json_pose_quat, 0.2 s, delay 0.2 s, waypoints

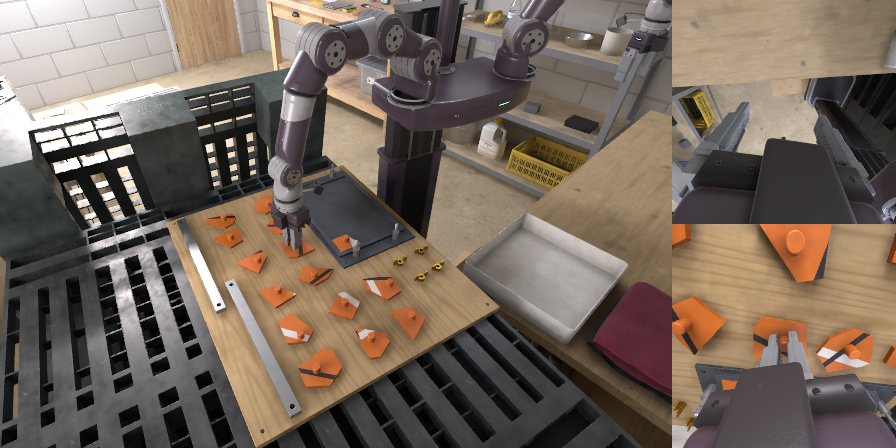R 158 -598 936, 0 0 -100, -92 -40 0, 15. L 219 508 1206, 0 0 -100, 0 -100 0, 94. Base. Camera 918 -840 1672, -68 33 -65, 45 89 -1
{"right": {"position": [0.158, -0.598, 0.936], "rotation": [0.001, 0.837, -0.547, 0.002], "gripper": 0.015}, "left": {"position": [0.219, 0.508, 1.206], "rotation": [0.001, -1.000, 0.000, 0.001], "gripper": 0.094}, "base": [0.000, 0.000, 0.000]}

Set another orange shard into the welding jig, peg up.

{"right": {"position": [0.162, -0.567, 0.976], "rotation": [0.003, 0.764, -0.645, 0.002], "gripper": 0.000}, "left": {"rotation": [0.001, -1.000, 0.000, 0.000]}, "base": [0.000, 0.000, 0.001]}
